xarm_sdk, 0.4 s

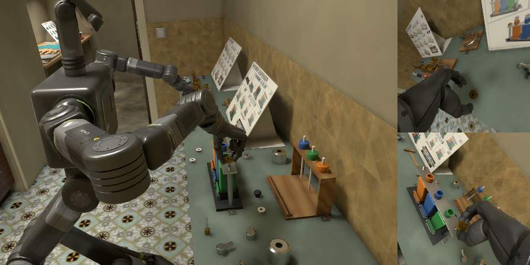R 438 -172 998, 0 0 -100, 87 50 0, 20, tips 15 28 124, 24 63 125, 6 63 125, -10 42 56, -22 42 51. L 361 608 876, 1 0 -100, -71 -70 0, 50, tips 15 -15 124, 23 -79 125, 6 -80 126, -10 -40 66, -21 -39 60. Base. Camera 315 -964 1470, 5 90 -43, 99 -8 -7
right.set_servo_cartesian([437.8, -171.9, 998.5, -179.9, 0.0, 120.1])
right.set_gripper_position(176)
right.move_thumb(15.1, 28.2, 124.0)
right.move_index(23.8, 62.7, 125.3)
right.move_middle(6.2, 63.4, 125.2)
right.move_ring(-9.8, 42.2, 56.0)
right.move_little(-22.0, 41.7, 50.9)
left.set_servo_cartesian([361.1, 607.6, 875.9, -179.8, -0.3, -45.3])
left.set_gripper_position(441)
left.move_thumb(15.2, -14.7, 124.2)
left.move_index(23.5, -79.5, 125.1)
left.move_middle(6.3, -79.5, 125.6)
left.move_ring(-9.7, -40.5, 66.3)
left.move_little(-21.2, -39.2, 59.7)
base.move(0.0, 0.0, 0.0)

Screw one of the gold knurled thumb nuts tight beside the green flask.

right.set_servo_cartesian([438.9, -171.5, 991.6, -180.5, 0.5, 120.1])
right.set_gripper_position(45)
right.move_thumb(16.4, 44.9, 119.1)
right.move_index(22.0, 54.7, 122.2)
right.move_middle(5.8, 55.3, 121.4)
right.move_ring(-10.8, 43.1, 56.0)
right.move_little(-21.5, 41.1, 51.6)
left.set_servo_cartesian([361.0, 607.5, 875.9, -179.8, -0.3, -45.3])
left.set_gripper_position(444)
left.move_thumb(15.3, -14.5, 124.2)
left.move_index(23.4, -79.6, 125.1)
left.move_middle(6.2, -78.9, 125.8)
left.move_ring(-9.8, -40.5, 66.6)
left.move_little(-20.6, -39.2, 59.3)
base.move(0.0, 0.1, 0.0)
